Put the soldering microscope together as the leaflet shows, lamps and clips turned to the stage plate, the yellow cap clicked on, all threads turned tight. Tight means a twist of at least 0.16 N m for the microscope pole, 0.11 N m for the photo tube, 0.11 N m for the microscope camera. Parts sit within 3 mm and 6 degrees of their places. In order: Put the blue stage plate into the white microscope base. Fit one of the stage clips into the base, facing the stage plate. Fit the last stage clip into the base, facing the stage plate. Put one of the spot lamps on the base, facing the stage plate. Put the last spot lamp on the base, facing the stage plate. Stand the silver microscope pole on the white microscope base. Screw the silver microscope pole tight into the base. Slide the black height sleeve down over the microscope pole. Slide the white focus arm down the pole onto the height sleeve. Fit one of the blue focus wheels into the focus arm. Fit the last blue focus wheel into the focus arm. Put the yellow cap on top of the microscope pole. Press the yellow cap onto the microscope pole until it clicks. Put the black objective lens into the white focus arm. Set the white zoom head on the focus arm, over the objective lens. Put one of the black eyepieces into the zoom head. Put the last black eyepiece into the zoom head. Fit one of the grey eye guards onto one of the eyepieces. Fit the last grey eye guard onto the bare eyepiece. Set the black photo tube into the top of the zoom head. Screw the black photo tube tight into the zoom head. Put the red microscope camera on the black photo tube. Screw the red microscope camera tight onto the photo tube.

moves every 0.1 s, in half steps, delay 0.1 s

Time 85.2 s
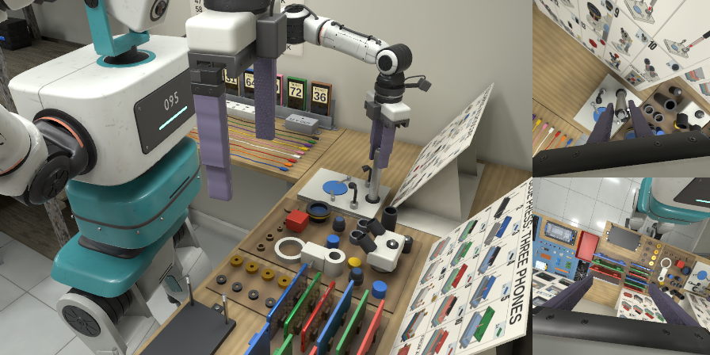C534 R491564355500600500534500594128e424518329 L569641479500600500548500412035e517567532

L500500500500384500500
L500500498500386500500e500492498
L500500500500386502500
L500498500500386500500
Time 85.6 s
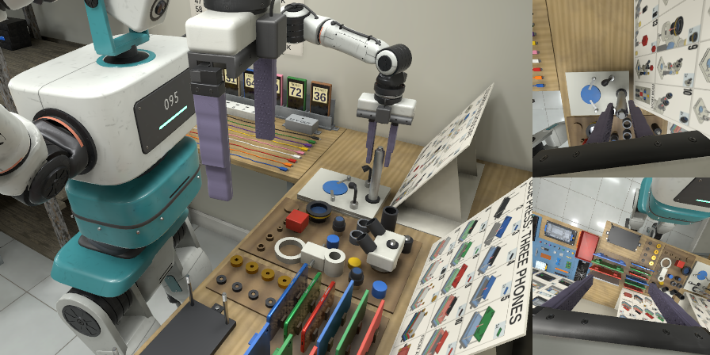C534 R491564355500600500534500594128e424518329 L569641478500600500598500479035e517566532

L500500500500384500500e500492498
L500500500500384500500
L500500500500386500500
L500500500500386500500e500494498
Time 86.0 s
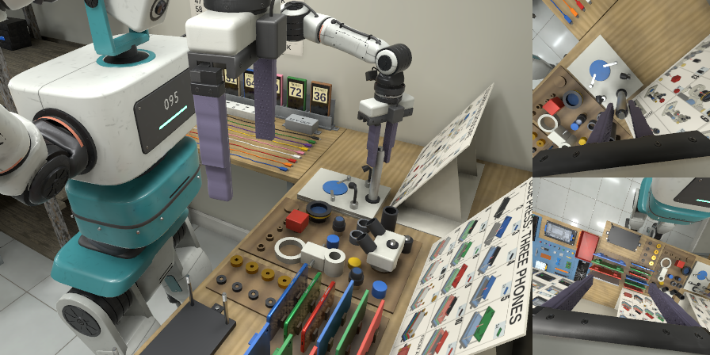C534 R491564355500600500534500594128e424518329 L569641478500600500580500561035e516565532

L500500500500386502500
L500500500500386502500
L500500500500384500500e500492498
L500500500500410500500
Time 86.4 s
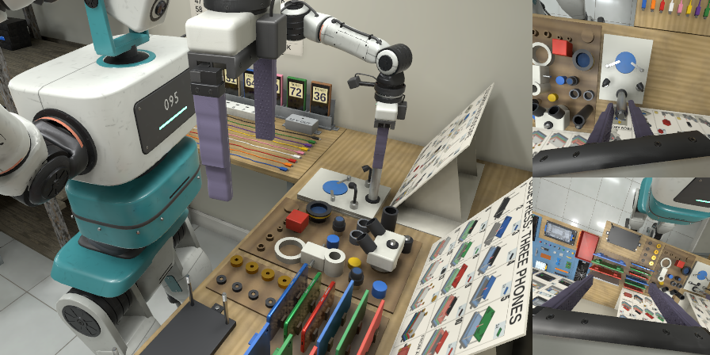C534 R491564355500600500534500594128e424518329 L569641479500600500506500600035e516563531

L500500500500456500500
hold
L500500500
hold
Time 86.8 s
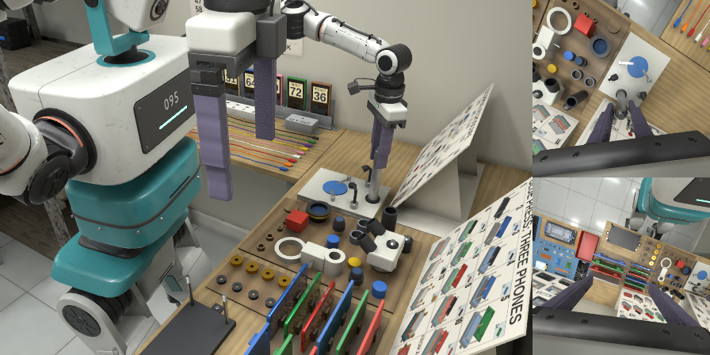C534 R491564355500600500534500594128e424518329 L569641479500600500486500599035e516563531

L500500500500502500477
hold
L500500500500500500500
hold
hold
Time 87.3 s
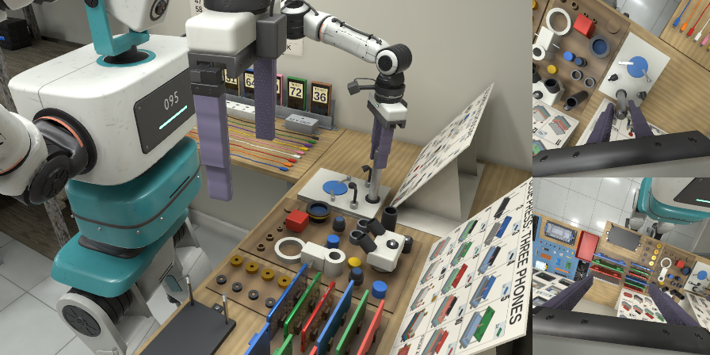C534 R491564355500600500534500594128e424518329 L569641479500600500487500599025e516563531

hold
L500500500500524500500
L500500500500564500500
L500500500500594500500e498500502
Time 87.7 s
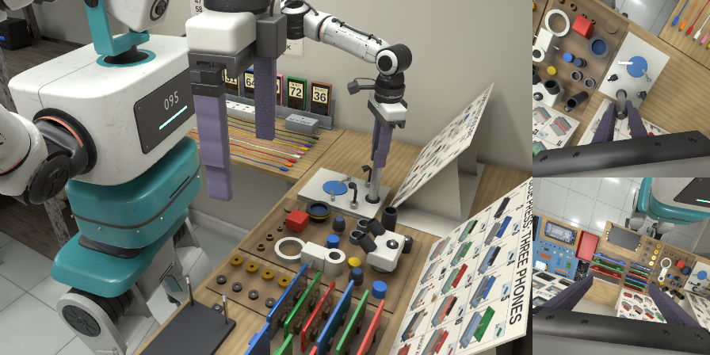C534 R491564355500600500534500594128e424518329 L569641479500600500500500600025e516564531

L500500500500604500500
L500500498500604500500
L500500498498604500500
L500500498498604500500e500500500
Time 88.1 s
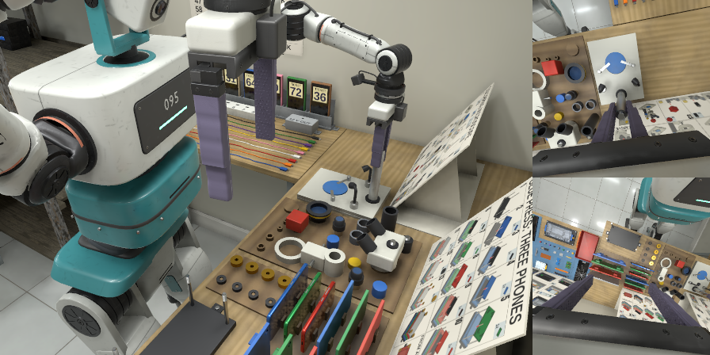C534 R491564355500600500534500594128e424518329 L569641479500600500569500572025e517565532

L500500498498604500500
L498500498498606500500
L498500498498606500500
L498500496498604500500e500504502
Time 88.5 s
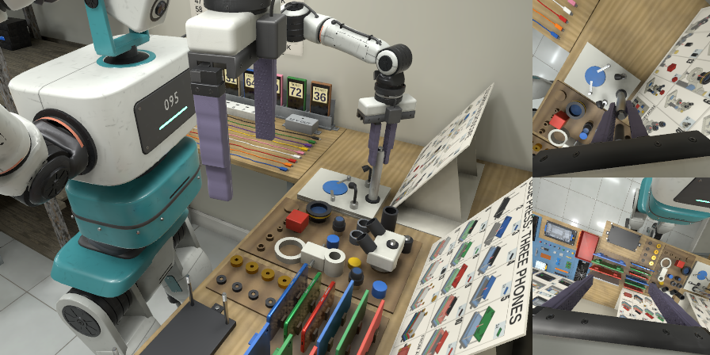C534 R492564355500600500534500594128e424518329 L569641479500600500600500502025e517566532

L498500496498604500500
L496500498498604502500
L496500498498604502500e500502500
L496500498500606502500
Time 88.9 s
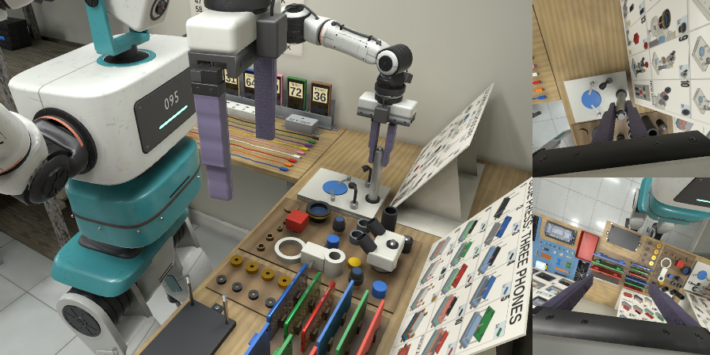C534 R492564355500600500534500594128e424518329 L569641479500600500572500431025e517566532

L496500498500606502500
L496500498500604502500e500502500
L496500498500606502500
L494500500500594502500
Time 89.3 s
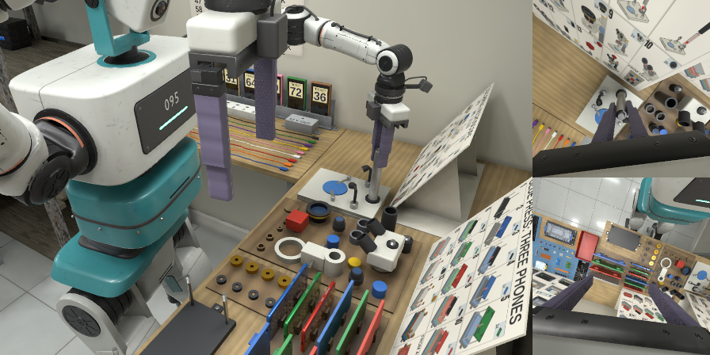C534 R492564355500600500534500594128e424518329 L569641479500600500503500400025e517567532

L498500500500574500500
L500500500500550500500
L500500498500526500500
L500500498500510500500
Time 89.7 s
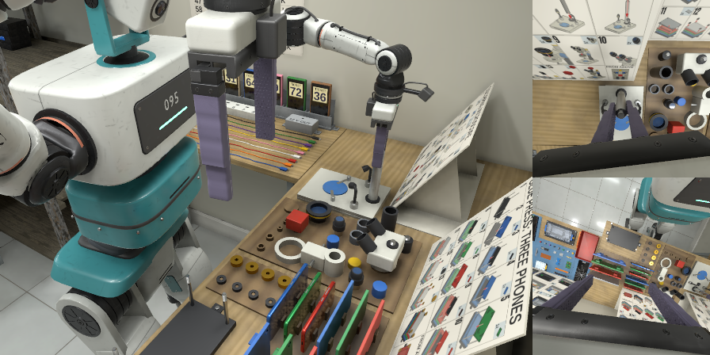C534 R491564355500600500534500594128e424518329 L569641479500600500457500409025e517568532

L500500498500506500500e500492498
L500500498500508500500
L500500498500508500500
L500500498500506500500
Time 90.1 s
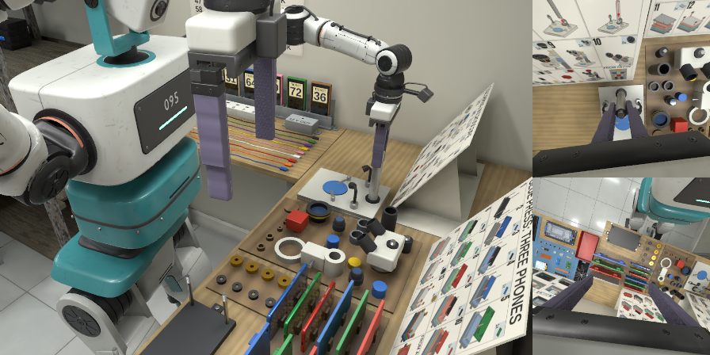C534 R491564355500600500534500594128e424518329 L569641479500600500454500411025e517567532

hold
hold
L500500498500504500523
hold
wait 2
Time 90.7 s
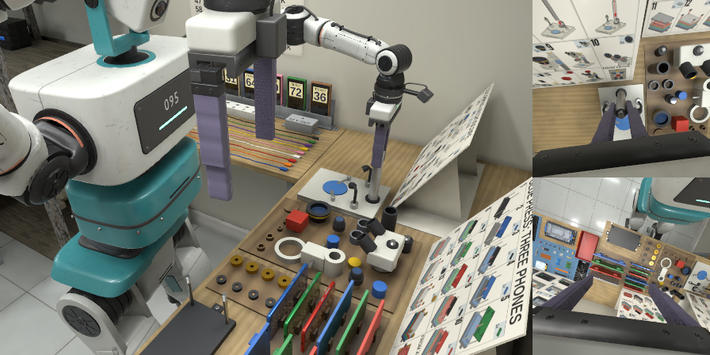C534 R491564355500600500534500594128e424518329 L569641479500600500453500412025e517567532

hold
hold
L500492502
L500478502
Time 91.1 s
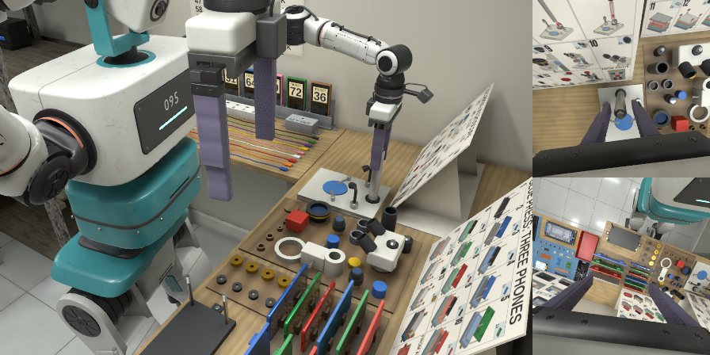C534 R491564355500600500534500594128e424518329 L569641478500600500452500412048e517567532

L500458500
L500440500
L500436494500496500500
L500446484500492500500
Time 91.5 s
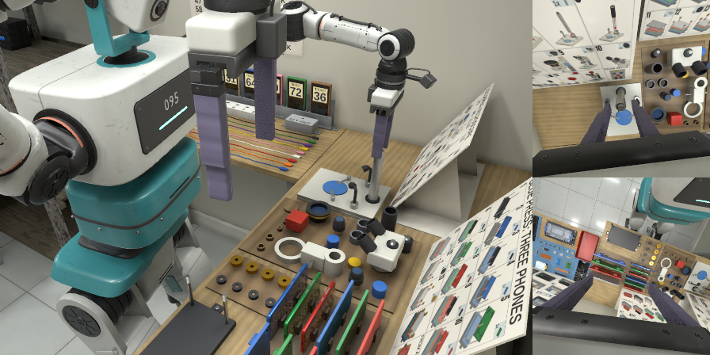C534 R491564355500600500534500594128e424518329 L569630478500600500453500412048e516564532

L502468462500486500500
L503494434500478502500e523484452
L503518412500470502500e531490436
L503538400502464500500e533500426
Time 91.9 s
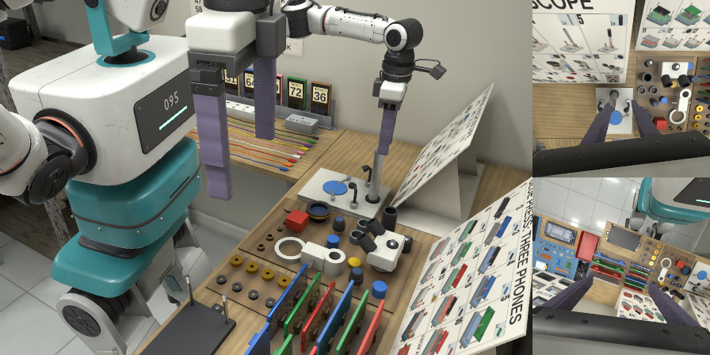C534 R491564355500600500534500594128e424518329 L569627465499600500467500406048e521561522

L501554400500462498500e531512426
L503560410500464498500e525518430
L503564432500472500500
L502562458498480500500
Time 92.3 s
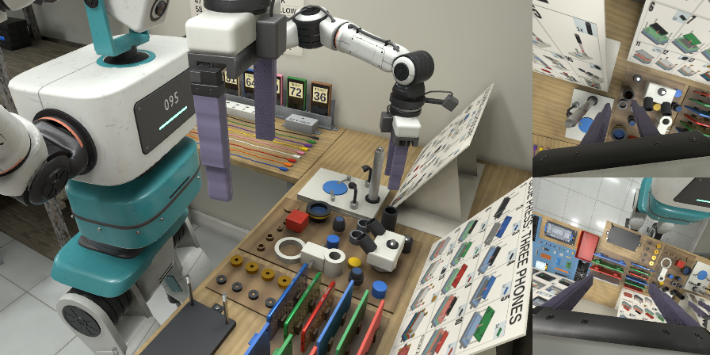C534 R491564355500600500534500594128e424518329 L570640446499600501492501400048e527565506

L500554480498486498500
L500538494
L500522498
hold
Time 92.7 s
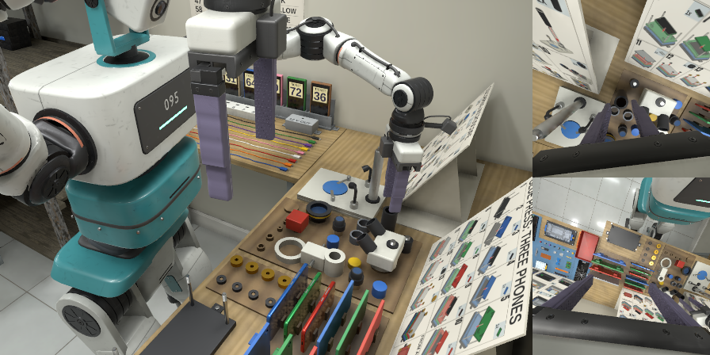C534 R491564355500600500534500594128e424518329 L570648443500600500499500400048e528569504

hold
hold
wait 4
L502500500
hold
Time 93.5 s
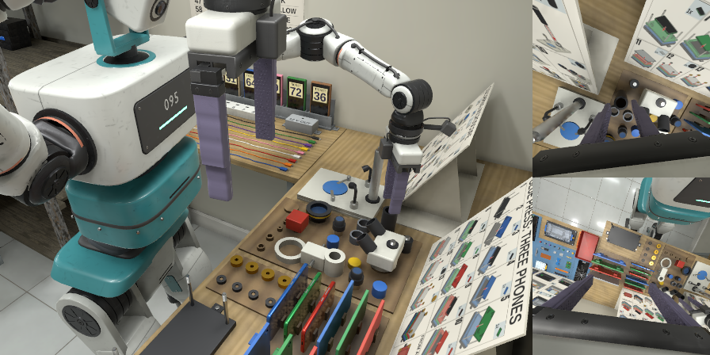C534 R491564355500600500534500594128e424518329 L570648443500600500499500400048e528569504

hold
hold
L502512502
L502526502
L502538500
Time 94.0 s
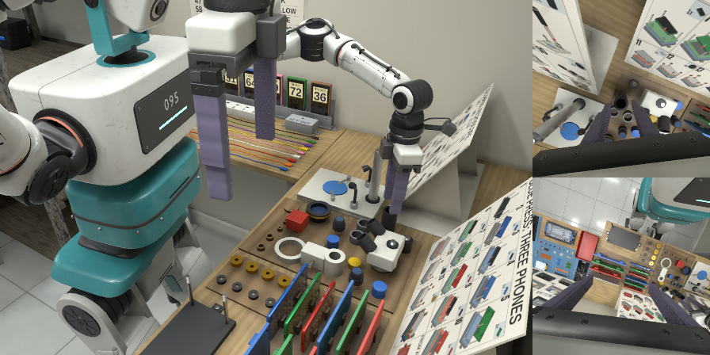C534 R491564355500600500534500594128e424518329 L570650444500600500499500400048e528570504

L502542500
L500536500e502510494
L500526500
L500512500
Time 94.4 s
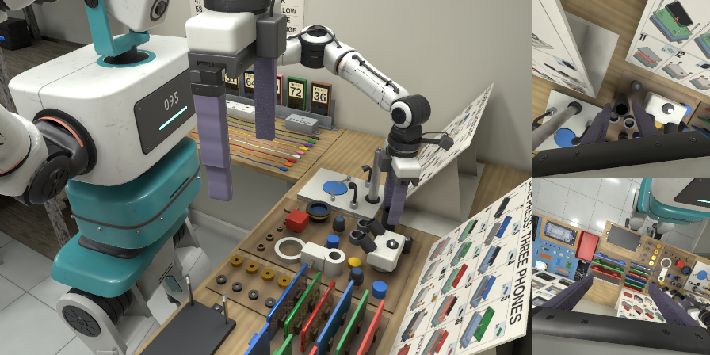C534 R491564355500600500534500594128e424518329 L570658444500600500498500400048e528573503

hold
L500500500
hold
hold
L500500500500500500475
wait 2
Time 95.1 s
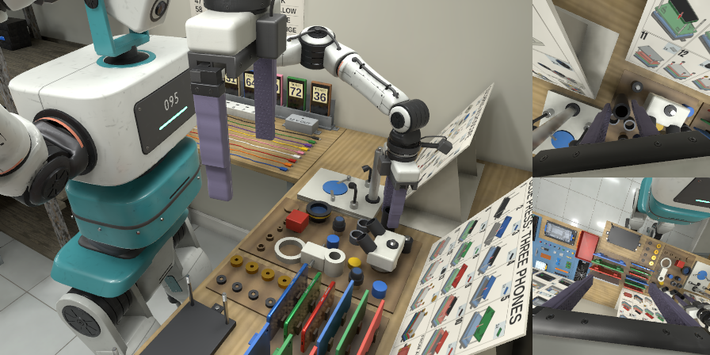C534 R491564355500600500534500594128e424518329 L570659444500600500498500400048e528574503

hold
hold
hold
L500492500
L500478500
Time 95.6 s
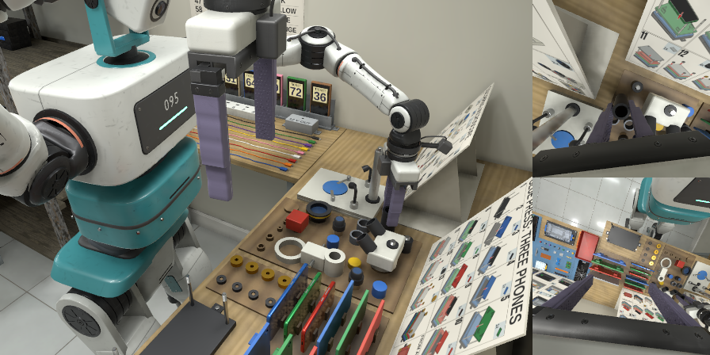C534 R491564355500600500534500594128e424518329 L570659444500600500498500400035e528573503

L500458504
L500438514
L498418530
L499406544e484454540
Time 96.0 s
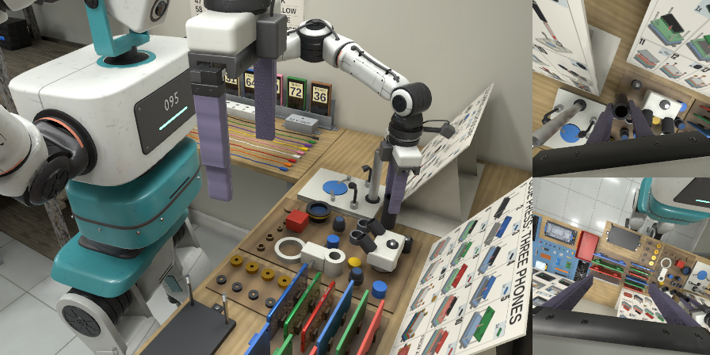C534 R491564355500600500534500594128e424518329 L570646447500600500498500400035e527568507

L499400552e479452546
L497400560e479460544
L497404564e477466544
L497406566e476468540
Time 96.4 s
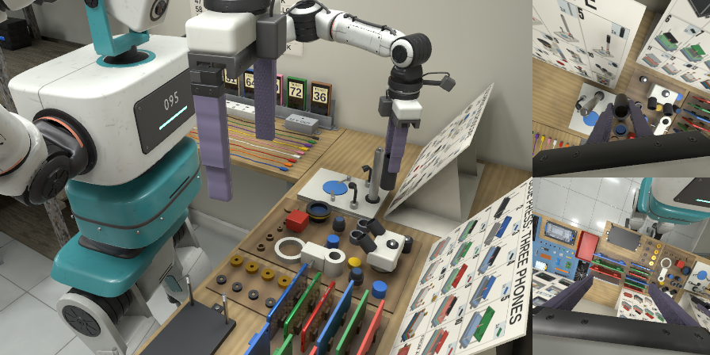C534 R491564355500600500534500594128e424518329 L570624459500600500498500400035e522559518

L497416566e476476538
L497430562e478480532
L499452556e480486528
L501474550
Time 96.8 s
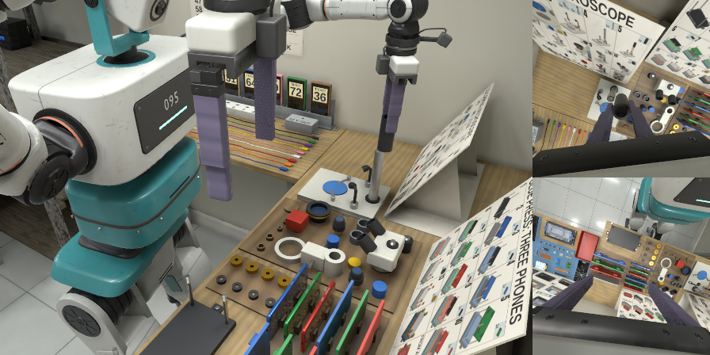C534 R491564355500600500534500594128e424518329 L569609473500600500498500400035e517554526

L500502538
L500530522
L498542510
L500536504
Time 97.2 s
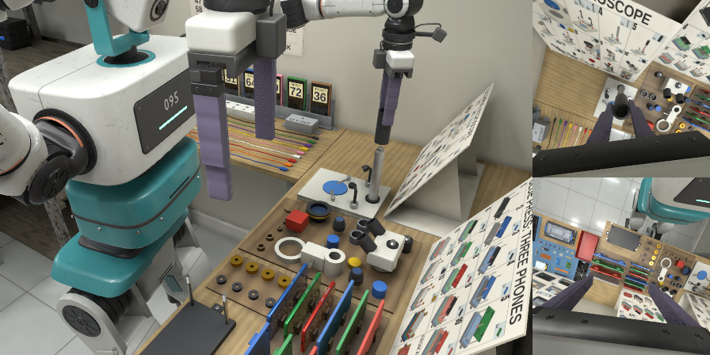C534 R491564355500600500534500594128e424518329 L569613479500600500498500400035e516557530

L500522502
hold
hold
hold
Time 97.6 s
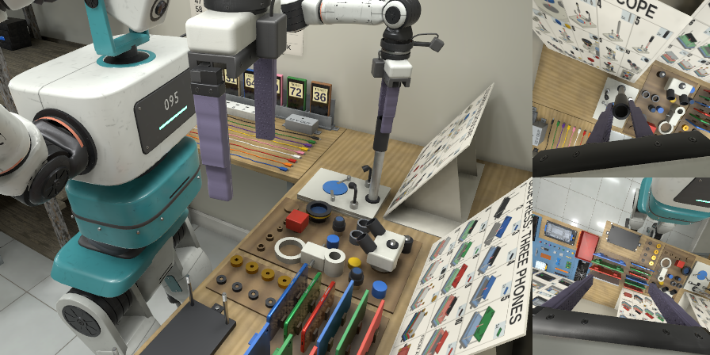C534 R491564355500600500534500594128e424518329 L569616479500600500498500400035e516558530

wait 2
L500502498
L502506498
L502508500
L502508500
L500506500
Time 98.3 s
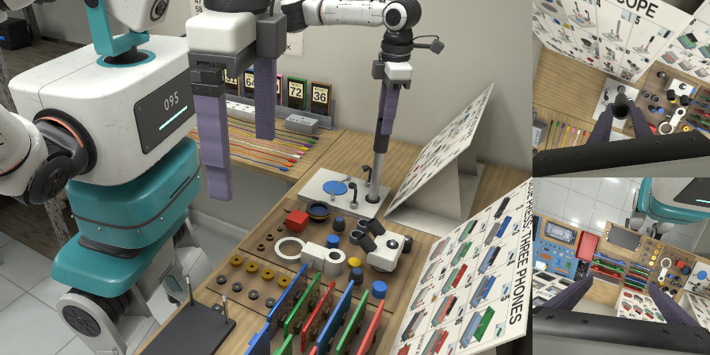C534 R491564355500600500534500594128e424518329 L570618479500600500498500400035e516559530

L500506500
L500506500
L500506500
hold
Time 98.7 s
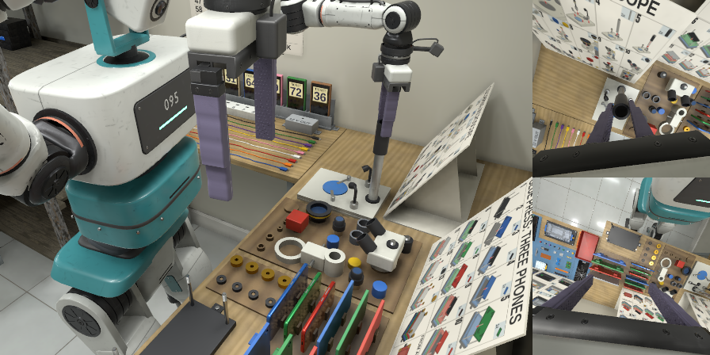C534 R491564355500600500534500594128e424518329 L570619479500600500498500400035e516559530

hold
hold
L500514500
L500532500
L500554500e500516506
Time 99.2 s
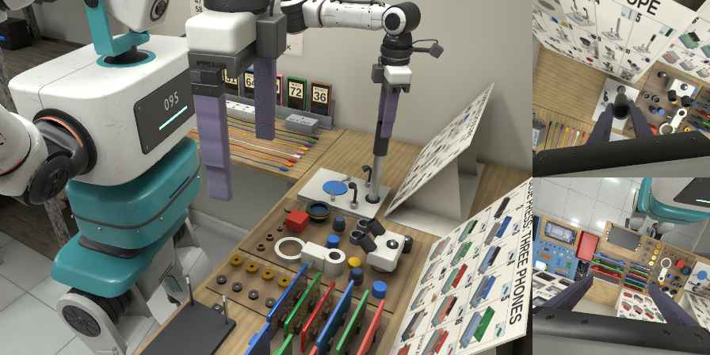C534 R491564355500600500534500594128e424518329 L570621479500600500498500400035e516561531

L500568500e502516504
L500574500
L500576500
L500576500
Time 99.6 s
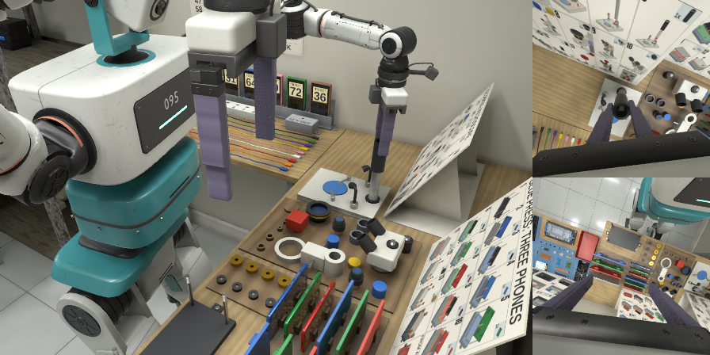C534 R491564355500600500534500594128e424518329 L570636479500600500498500400035e517566531

L500572500
L500562500
L500550500
L500534500e502508498
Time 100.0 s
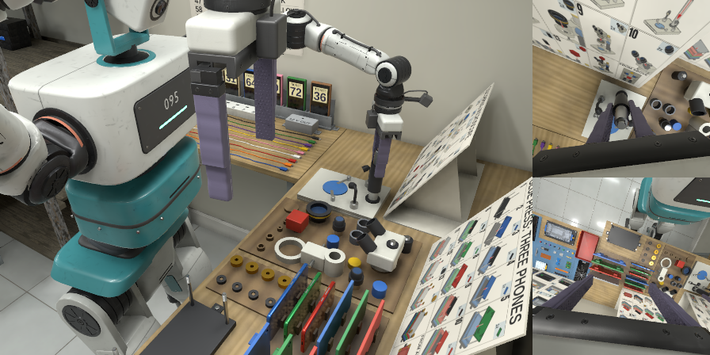C534 R491564355500600500534500594128e424518329 L570651479500600500498500400035e518571531

L500522500e502498496
Le502502498
L500502500
hold
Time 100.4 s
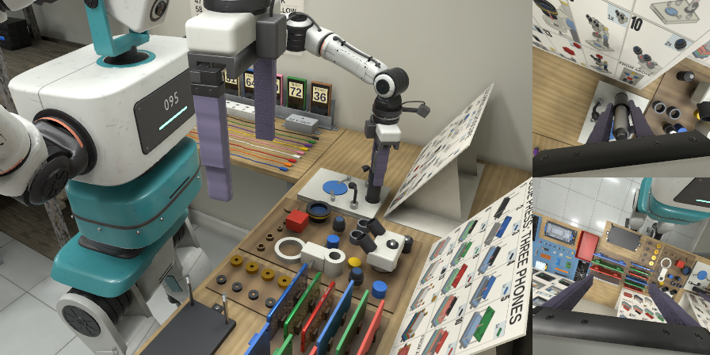C534 R491564355500600500534500594128e424517329 L570655479500600500498500400035e518572531

hold
L500502500500502500517
hold
hold
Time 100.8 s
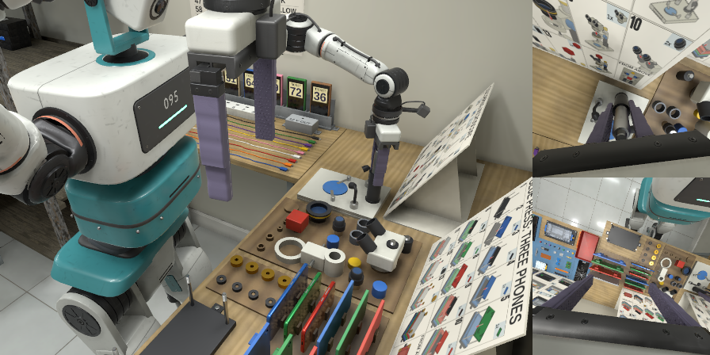C534 R491564355500600500534500594128e424517329 L570655479500600500498500400035e518572531

hold
hold
hold
L500496500
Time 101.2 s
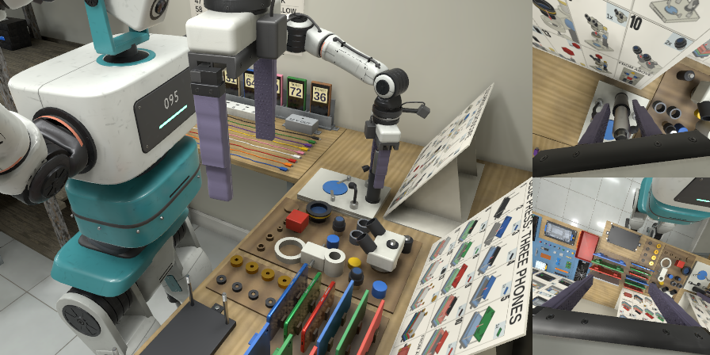C534 R491564355500600500534500594128e424517329 L570655479500600500498500400052e518572531

L500482500
L500466500500498500500
L494454500500492500500
L482450498500480500500
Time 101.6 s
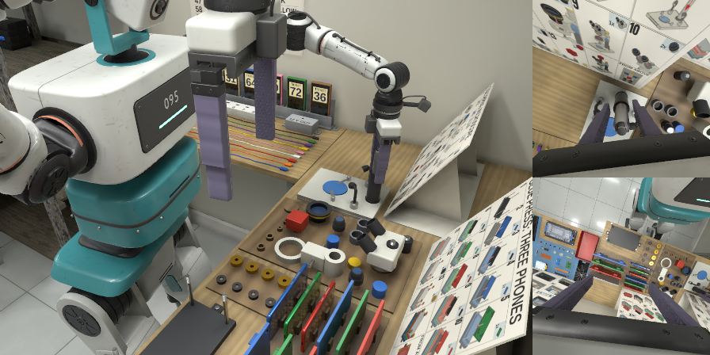C534 R491564355500600500534500594128e424517329 L569649479500600500500500400052e517570532

L454454493500460500500e482474520
L426466485500440502500
L406478475500422502500
L400486463500408500500
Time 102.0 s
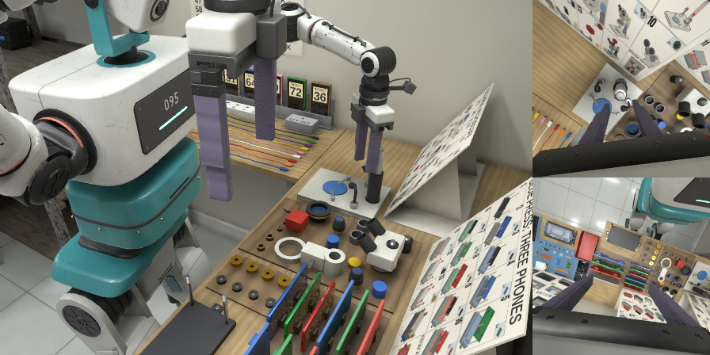C534 R491564355500600500534500594128e424518329 L555641475500600500541500409052e513566537

L405494451500404500500
L413500441500402502500e512484480
L425506431500402504500e524480464
L435508423498402502500e531480446
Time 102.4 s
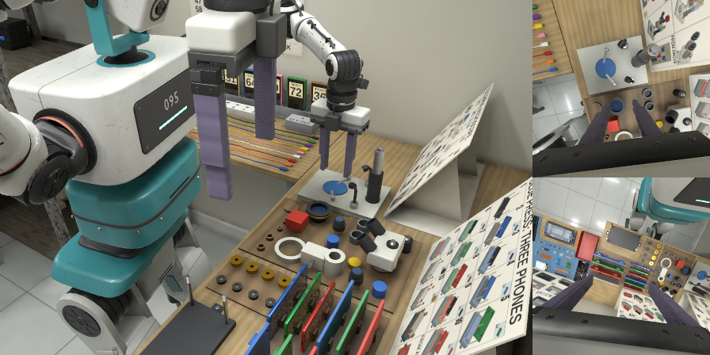C534 R491564355500600500534500594128e424518329 L536640463501600500591499459052e514563534

L447512415498404502500e537484432
L459514408498404502500e539482418
L471518400500402502500e541488404
L483522398500402500500e537496396
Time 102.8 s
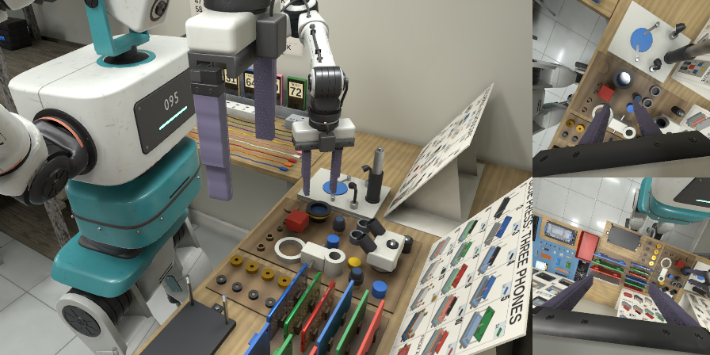C534 R491564355500600500534500594128e424518329 L527643444500600501596500530052e523559516

L495528398498408500500e529504398
L505534404498418500500e521510402
L509540426498434500500e513516422
L509542450498452500500
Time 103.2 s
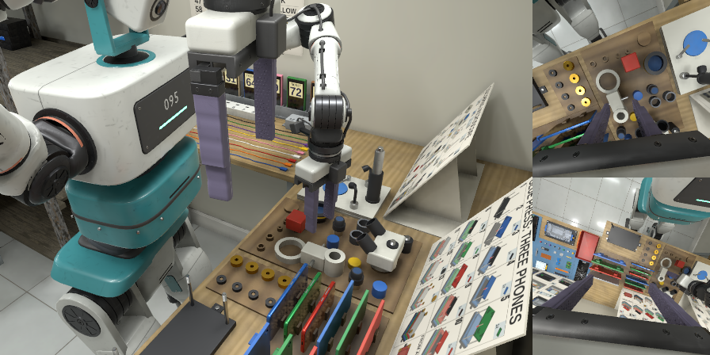C534 R491564355500600500534500594128e424518329 L526651424500600501562499579052e527561495

L508538476498474500500
L504530494
L502518500
hold
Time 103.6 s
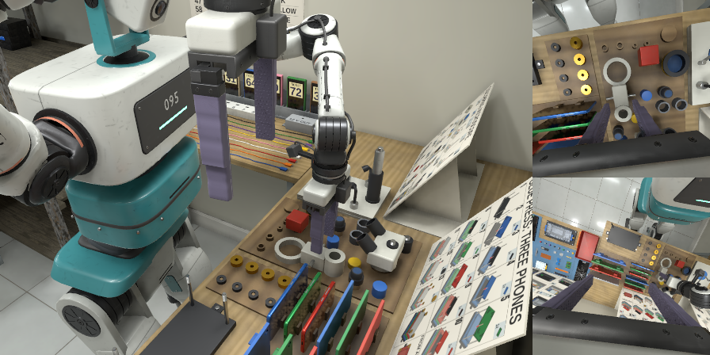C534 R491564355500600500534500594128e424518329 L527657421500600500552500585052e528565491

L500500500
hold
hold
L500510500
L498520500
